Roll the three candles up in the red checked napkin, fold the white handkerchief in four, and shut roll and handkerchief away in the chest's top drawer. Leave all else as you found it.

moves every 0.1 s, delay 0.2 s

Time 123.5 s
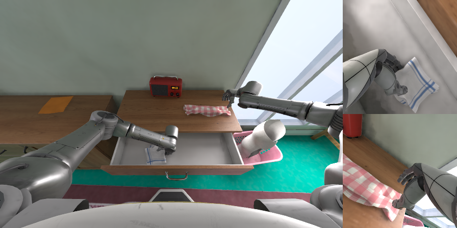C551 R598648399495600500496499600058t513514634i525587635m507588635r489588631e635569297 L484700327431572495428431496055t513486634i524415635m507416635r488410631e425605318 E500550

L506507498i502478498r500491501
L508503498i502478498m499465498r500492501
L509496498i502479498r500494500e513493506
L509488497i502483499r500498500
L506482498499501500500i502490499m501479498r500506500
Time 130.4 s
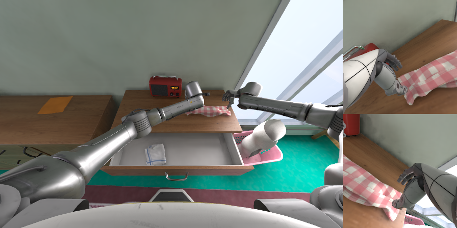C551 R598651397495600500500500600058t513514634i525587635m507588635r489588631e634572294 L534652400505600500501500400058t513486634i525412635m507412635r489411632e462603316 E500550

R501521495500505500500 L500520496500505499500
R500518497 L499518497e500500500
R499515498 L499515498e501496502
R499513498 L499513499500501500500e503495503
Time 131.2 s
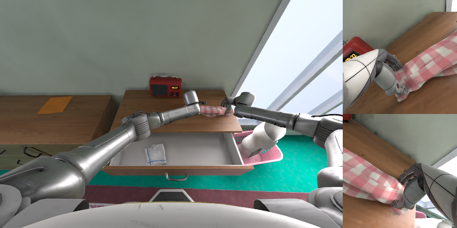C551 R599664396494600500506500600058t512514634i525588635m506587635r489588631e632581294 L535664399505600500493500400057t513486634i525412635m507413635r489411632e462605315 E500550

Rt500501500
Rm500501501
hold
Lt500499500m500499501
Rt500502500i500498500m500499501r500498500 Li500502500m500501501r500502500
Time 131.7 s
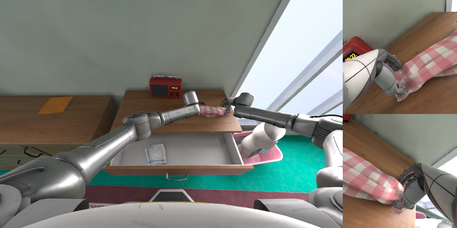C551 R599665397495600501507500600057t513514634i525588635m506587635r489588631e632582295 L535665400505600500493500400057t513486634i525412635m507413635r489411632e463605316 E500550

Rt501505500i500495500m500496501r500495500 Lt501496500i500505500m500504501r500505500
Rr500495500 Lt501495500i500505500
Rt501505500i500495500m500496501r500495500 L498505498i500505500m500505500r500505499
Rt501505500i500495500m500495500r500495500 Lt501496500i500505500m500505500r500506499
Ri500495500r500495500 Lt501496500i500505500r500505500
R499505498499501500500t501505500i500495500m500496500r500495500 Lt501496500i500505500m500504500r500505500
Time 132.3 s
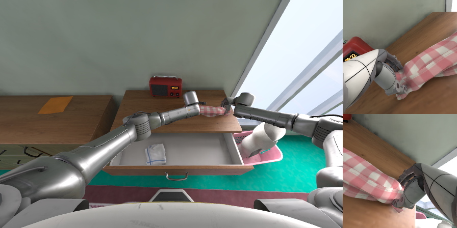C551 R599665397495600501506499600050t513517634i525582635m506584635r489582631e632582294 L535665399505600500493501400050t513484634i525418635m507417635r489417631e463605316 E500550

Ri500495500m500496501r500495500 L499506499t501495500i500506500m500504501r500505500
Rt501505500i500495500m500496501r500495500 Li500506500m500504501r500505500
Rt501506500i500495500m500496501r500495500 Lt501495500i499506500m500504501r500505500
Rt501506500i500494500m500496501r500495500 Lt501495500i499507499m500504500r500505500
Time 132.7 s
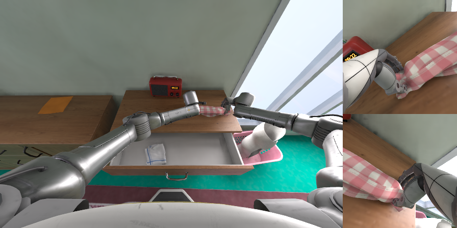C551 R599665397495600501507500600042t513519634i525576636m507579635r489575631e632582295 L535665400505600500493500400043t513482634i525423636m507422635r489424631e463605316 E500550

Rt501506500i500494500m500495501r500495500 L498505498t501494500i500507499m500504500r500505500
Rt501507500i500494500m500495500r500495500 Li500506500m500504501r500505500
Rt501507499i500493499m500495500r500495500 L499506499t501494500i500505500m500504501r500505500
R499505498t500503499i500492499m500495500r500495500 Lt501494500i500506500m500504501r500505500
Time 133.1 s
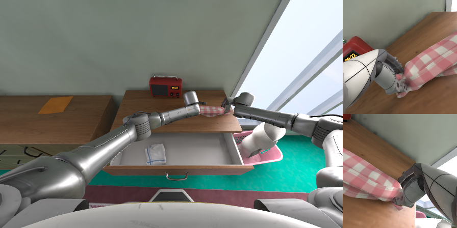C551 R599664397495600501507500600034t514522635i525571636m507574635r489569631e632582295 L535665399505600500493500400035t514480634i525430635m507427635r489431631e463605316 E500550

R499504499i500493499m500496500r500495500 L499506499t501493500i500507500m500504501r500505500
R499504499i500494500m500496501r500495500 Lt501493500i500507500m500504501r500505500
Ri499494500m500496501r500494500 Lt501497499i499508499m500505500r500505500
R499505498i499493499m500496500r500494500 L498506498i499509499m500505500r500505500
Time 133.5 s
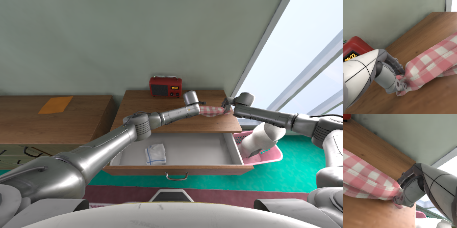C551 R599665397495600500507500600026t514524634i526564636m507568635r489563632e632582295 L535665400505600500493500400026t514477635i526435637m506433635r489437631e463604316 E500550

Ri499492499m500495500r500494500 L498505498t500498500i499509499m500505500r500505500
Ri500492499r500494499 Li500509498m500504500r500505500
Ri500493499m500496501r500495499 Lm500504500r500505500
Ri499493498m500496501 L499506498m500504501r500505500
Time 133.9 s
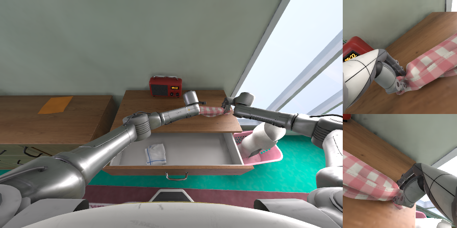C551 R599664397495600501507500600021t514524634i525559636m507563635r489555632e632582295 L535665399506600500493500400019t514476634i525442637m506439635r489443631e463605316 E500550

Rm500496500 Li499503499m500504501
Rm500496500 Lm500504500
Rm500496500 L498506498t501492499i499500500m500499500
Rt501511499i499496499m500499500 L498505498t503477495i497508497m500503498
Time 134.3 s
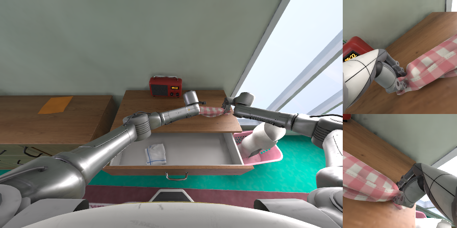C551 R599664397495600500507500600016t514523634i525554635m507558635r489551631e632582295 L535665400506600500493500400014t514476635i525447635m506445635r489449632e463605316 E500550

Rt503527494i497488495m500496498 Lt504463488i496516493m499508496
Rt505541486i494480490m499491495 Lt506456481i494522488m499512494
Rt505542482i493478488m499488494 L498506499t505458481i496522488
Rt505539483r500499500 Lt505460482m500511494r500501499
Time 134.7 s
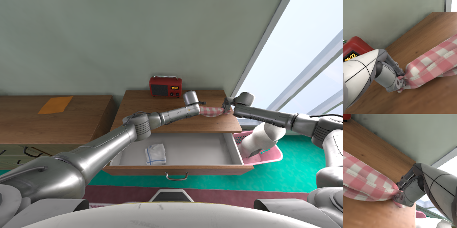C551 R599664397495600500507500600006t515531634i525551635m507556634r489552631e632582295 L535664399506600500493500400004t516467633i522449635m506446634r489448632e463605316 E500550

Rt505539483i493479489m499489495 L498506500t505461483
Rt505539483m499488495 Lt505461482i494522488m498512494
Rt505539482m499487494 Lt505460482
Rt505540482m499486494 Lt505460482m499513494
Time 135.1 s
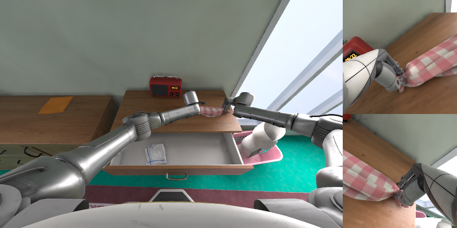C551 R599664397495600500507500600004t516533633i525551635m506555635r489553632e632582295 L535664400506600500493500400002t516466633i525448635m504446635r489446632e463605316 E500550

Rt505541482 Lt505460482
Rt505541482 Lt505460482
Rt505542481m497486493 Lt505460482
Rt505542481 Lt505460482
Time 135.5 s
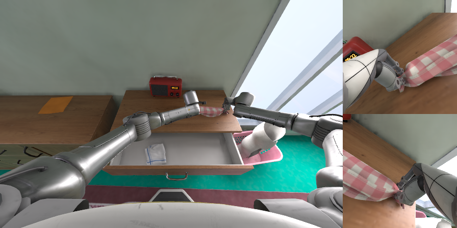C551 R599664397495600500507500600003t516533634i525551635m509554635r489552632e632582295 L535664400506600500493500400002t516466633i525448635m502447635r488448632e463605316 E500550

Rt505542481m498485493 Lt505460482
Rt505542481i493479488 Lt505460482
Rt505542481 Lt505460482
R500505499t505542481 L497505500t505460482
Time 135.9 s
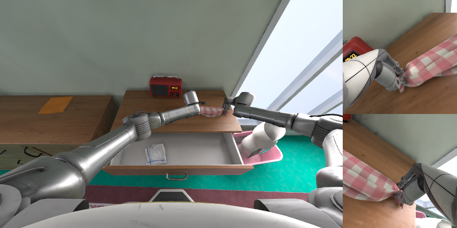C551 R599664397495600500507500600003t516533634i525551635m505554636r489552631e632582295 L535664400506600500493500400002t516465634i525448635m502447635r488448632e463605316 E500550

R500503499t505542481 L497502500t505460482
R500497499t505541481 L498496500t505460482
R500490499t505541481 L498489499t505460481
R500483499t505541481i493479489 L498482499t505460481
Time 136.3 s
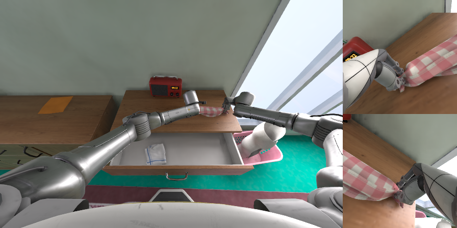C551 R599663396495600500507501600002t516534634i525551635m506554636r489552631e632581294 L535663399506600500493500400002t516465634i525448635m502447635r488448632e462604316 E500550

R499478498t505541481 L498479498t505461481
R499481497t505540481 L498482498t505461481
R500487498t505541480i493478488m499484491 L499488498t505461481
Rt505541480 L499495499t505461481
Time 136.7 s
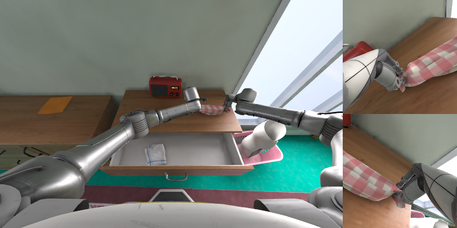C551 R599656395495600500507500600002t516535634i525551635m506554637r489552631e634576293 L535656399506600500493500400001t516465634i525447635m502447635r488448632e459603317 E500550

R499499500t505541480 Lt505461481
Rt505541481 L498500499t505461482
Rt505541481m497485492 Lt505461482
Rt505541481 Lt505460481
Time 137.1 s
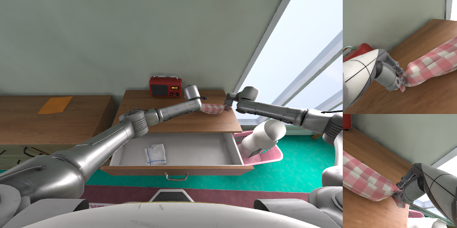C551 R598655395495600500507500600002t516535634i525551635m509554637r489552631e634575293 L535655398505600500493500400001t516465634i525447635m502447635r488448632e459603317 E500550

Rt505541480 Lt505460481
Rt505541480m500484491 Lt505461481
Rt505541480 Lt505461481
R499498497t505541480 L499498497t505461481
R499494495t505541480 L499495495t505461481
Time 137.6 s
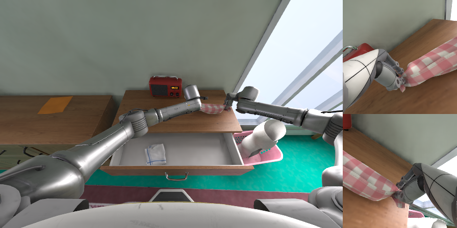C551 R598655396495600500507500600002t516535634i525551635m505554637r489551631e634575293 L534654398505600500493500400001t516465634i525447635m502447635r488448632e459603317 E500550

R500489491t505541480 L498490491t505461481
R499485486t505541480 L498485487t505461481
R498483481t505541480 L497483480t505461481
R496483475499499500500t505541480 L495483474499499500500t505461481e487502501
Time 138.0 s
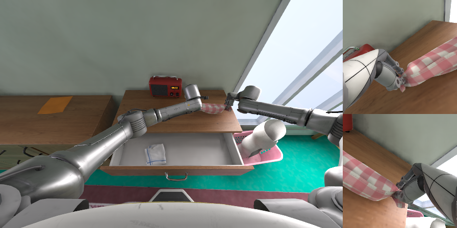C551 R598649391495600500507500600002t516535634i525551635m505554637r489551631e637573290 L534649394506600500493501400001t516465634i525447635m502447635r488448632e456603317 E500550

R492487470t505541480 L492487469t505461481e484505499
R489491466499499500500t505541480 L489491464498499500500t505461481e483509496
R487495462498498500500t505541480 L486496460t505461481e482514492
R485498460497498500500t505541480 L485499457497499501500t505461481e483515490
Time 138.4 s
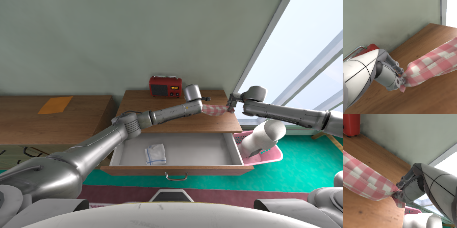C551 R595644379495600500506501600002t516535634i525551635m505554637r489551631e642568283 L531644381506600499495500400001t516465634i525447635m502447635r488448632e448607316 E500550

R485500459497498500500t505541480 L484500456497498501500t505461481e484515489
R485500458497498500500t505541480 L484500456497498501500t505461481e485514489
R484500459498498500500t505541480 L484500456497498500500t505461481e482506495
R484500459498498500500t505541480 L484500456497499501500t505461481e481502498
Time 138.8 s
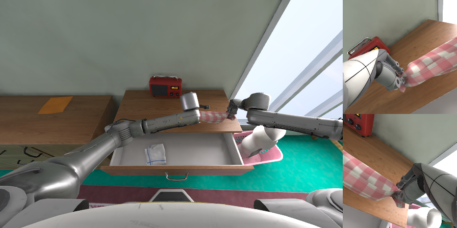C551 R590644364495600497504503600002t516535634i525551635m505554637r489551631e647565275 L526644365506600497497498400001t516465634i525447635m502447635r488448632e440615310 E500550

R484500458497498501500t505541480 L484501456497499501500t505461481e485506494
R484500459497498501500t505541480 L484501456496498501500t505461481e490511489
R486503460497498500500t505541480 L486503458t505461481e493513487
R488507462497498500500t505541480 L488508460497499501500t505461481e494513486
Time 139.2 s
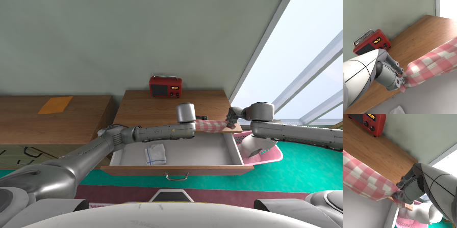C551 R584643347495600494501506600002t516535634i525551635m505554637r489551631e650563269 L520643346506600495500495400001t516465634i525447635m502447635r488448632e433619307 E500550

R491514468498498500500t505541480 L490515466497498501500t505461481e495513486
R494521473498498500500t505541480 L493521472497498501500t505461481
R496529480498498500500t505541480 L496528480t505461481
R498534487498499500500t505541480e498516499 L499534486498499500500t505461481
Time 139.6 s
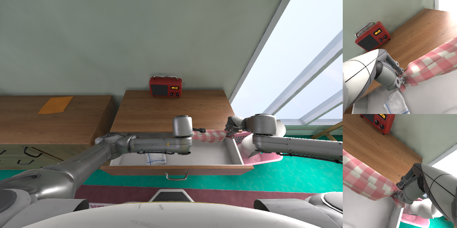C551 R580650333495600491498509600002t516535634i525551635m505554637r489551631e651565264 L516650331506599491502491400001t516465634i525447635m502447635r488448632e430625300 E500550

R499538493t505541480e497519501 L499538493t505461481
R499539498t505541480 L499539499t505461481
R499539501t505541480 L499538502t505461481
R500537503t505541480 L499537503t505461481
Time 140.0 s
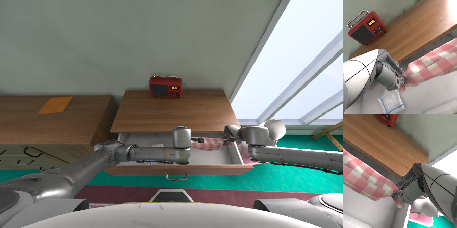C551 R580663330495599489497510599002t516535634i525551635m505554637r489551631e649575264 L516664329505599490503490401001t516465634i525447635m502447635r488448632e428630294 E500550

R500536502t505541480 L499536503t505461481
R499534502t505541480 L499535503t505461481
R499531501500499500500t505541480 L499532502t505461481
R500528501t505541480e493514503 L498529501499500499500t505461481
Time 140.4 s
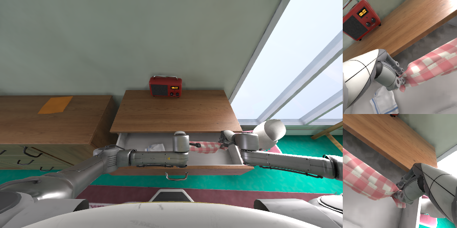C551 R580679332495599489497511599002t516535634i525551635m505554637r489551631e645587264 L516679330505599490503490401001t516465634i525447635m502447635r488448632e427633289 E500550

R500525498499500500500t505541480 L499525499498500499500t505461481
R500521495497500500500t505541480 L499522496497500500500t505461481
R500518491496500500500t505541480 L499519492496500500500t505461481
R500514490495500500500t505541480 L499516489495500499500t505461481
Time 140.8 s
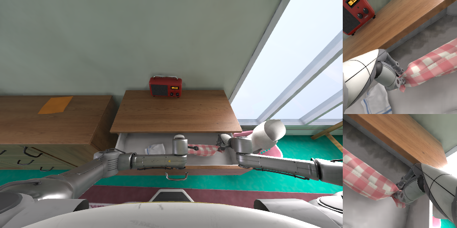C551 R580690331495599487496513599002t516535634i525551635m505554637r489551631e642593264 L516690329505599487503487401001t516465634i525447635m502447635r488448632e428635286 E500550

R499513488495500500500t505541480 L499514488495500499500t505461481
R499512487495500499500t505541480 L499513488495500500500t505461481
R500513487495500499500t505541480 L499512488495500500500t505460481
R501512488t505541480 L500512487t505460481
